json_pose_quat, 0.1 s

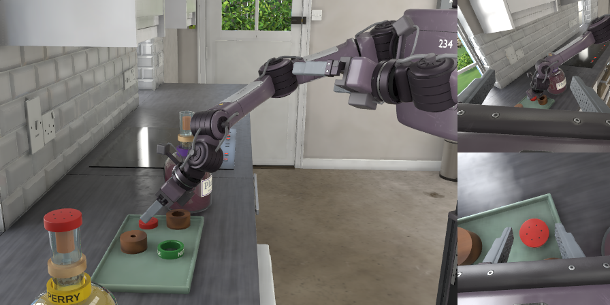R 707 -275 952, 55 -38 -74, -58 -82 0, 60. L 473 94 1322, 34 -94 -7, -89 -30 -34, 110. Camera 943 849 1441, -35 -89 -28, -93 36 1
{"right": {"position": [0.707, -0.275, 0.952], "rotation": [0.108, 0.890, -0.282, 0.341], "gripper": 0.060}, "left": {"position": [0.473, 0.094, 1.322], "rotation": [0.289, 0.517, -0.518, 0.617], "gripper": 0.110}}

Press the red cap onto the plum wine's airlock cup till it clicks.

{"right": {"position": [0.714, -0.280, 0.936], "rotation": [0.107, 0.890, -0.281, 0.341]}}
